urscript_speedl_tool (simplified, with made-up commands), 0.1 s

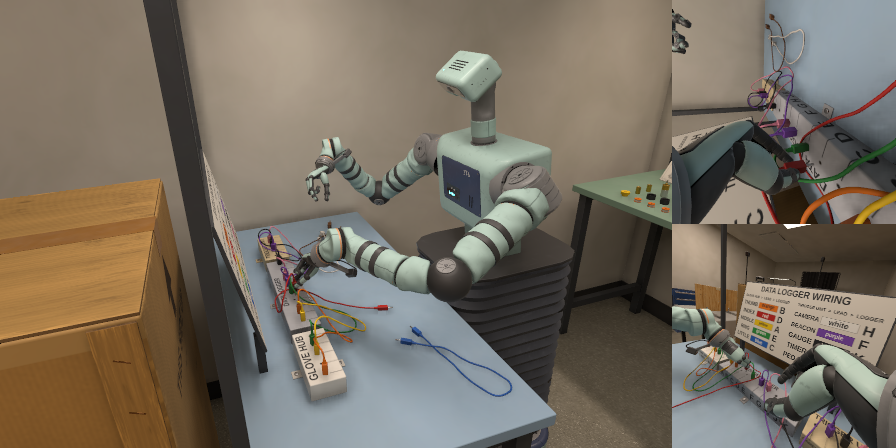R -70 476 1299, 19 77 -61, -82 -21 -53, 14, tips 12 21 105, 13 58 106, 5 37 62. L -139 621 1035, -61 77 -19, 30 0 -96, 1, tips 12 -29 104, 13 -47 105, 5 -38 52. Base. Camera 1535, -2 40 92, 100 5 0

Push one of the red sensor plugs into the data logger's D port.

right: speedl(in_tool([0.000, 0.000, 0.000, 0.00, 0.00, 0.00]), a=5)
right: rq_move(212)
right: set_thumb([0.000, 0.000, 0.000])
right: set_index([0.000, 0.000, 0.000])
right: set_middle([0.000, 0.000, 0.000])
left: speedl(in_tool([0.003, 0.001, 0.012, 0.00, 0.00, 0.00]), a=5)
left: rq_move(255)
left: set_thumb([0.000, 0.000, 0.000])
left: set_index([0.000, 0.000, 0.000])
left: set_middle([0.000, 0.000, 0.000])
set_base([0.000, 0.000, 0.00])
